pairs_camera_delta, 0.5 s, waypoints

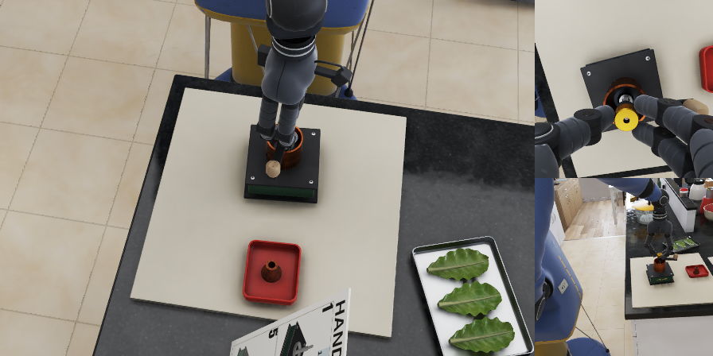R 31 -89 1179, -2 51 86, -37 79 -48, 18, tips 0 -21 177, 15 20 178, -15 20 178. Camera 1122, 2 -51 -86

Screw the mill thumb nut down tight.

position x=+2 y=+2 z=-1 rotation rx=-1.2 ry=+23.7 rz=+39.5 grip=-18 thumb thumb_x=+0 thumb_y=+11 thumb_z=-4 index index_x=+0 index_y=-6 index_z=-2 middle middle_x=+0 middle_y=-6 middle_z=-2
